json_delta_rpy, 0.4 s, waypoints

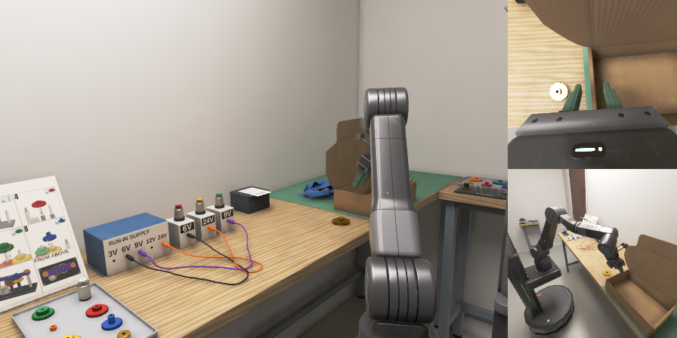R 372 -627 124, 49 -8 -87, -16 -99 0, 40. Base. Camera -119 701 476, 58 -79 -20, -81 -58 -4

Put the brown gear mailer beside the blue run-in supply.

{"arm": {"position": {"x": 44.1, "y": -6.1, "z": -75.9}, "rotation": {"roll": 0.1, "pitch": -0.2, "yaw": 0.0}}, "base": {"forward": -0.1, "left": 0.0, "turn_left": 0.0}}
